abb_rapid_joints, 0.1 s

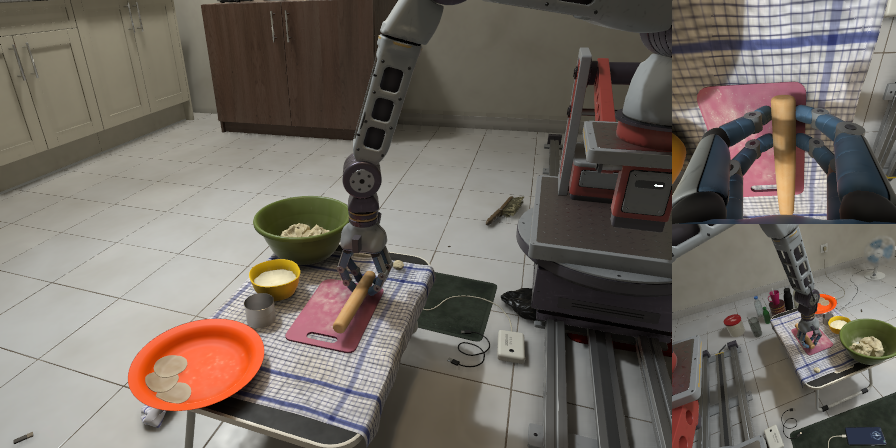R joints 69 71 92 1 17 -160, 509 -522 293, 0 1 -100, 0 100 1, 21, tips 19 -18 146, 18 19 146, -18 19 146, -18 -18 146. Torso joints 116. Camera 1347 -221 879, -82 -36 -44, -38 92 -5
MoveAbsJ [69.2,71.5,91.8,0.7,17.3,-160.1], vmax, fine, tool0;
g_MoveTo 21.2;
Set_thumb [18.6,-18.4,145.9];
Set_index [18.4,18.8,145.6];
Set_middle [-18.4,18.8,146.0];
Set_ring [-18.4,-18.4,146.2];
Set_torso [115.9];

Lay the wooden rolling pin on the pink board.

MoveAbsJ [68.9,73.5,90.0,0.0,16.9,-160.7], vmax, fine, tool0;
g_MoveTo 6.6;
Set_thumb [18.6,-4.5,140.6];
Set_index [18.4,-1.1,137.8];
Set_middle [-18.4,-2.2,137.3];
Set_ring [-18.4,3.2,137.4];
